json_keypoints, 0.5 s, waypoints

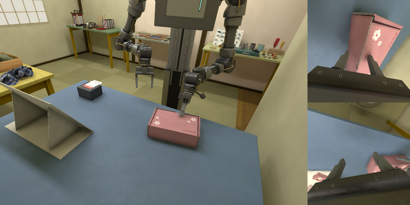R 309 -185 127, 41 10 -91, -24 97 0, 85. L 460 71 67, 58 -14 -80, 80 -7 60, 55. Base. Camera 1165 24 586, -82 -14 -55, -20 98 6
{"right": {"points": [259.4, -197.1, 235.7, 321.7, -235.7, 127.1, 296.0, -134.1, 126.9]}, "left": {"points": [389.6, 88.1, 163.3, 489.8, 68.1, 90.0, 429.5, 73.5, 44.9]}, "base": [0.0, 0.0, 0.000]}

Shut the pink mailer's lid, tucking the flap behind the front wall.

{"right": {"points": [260.5, -197.3, 235.7, 322.5, -235.8, 127.0, 297.1, -134.2, 126.9]}, "left": {"points": [391.0, 88.4, 172.6, 490.1, 68.4, 97.8, 429.7, 73.9, 53.8]}}
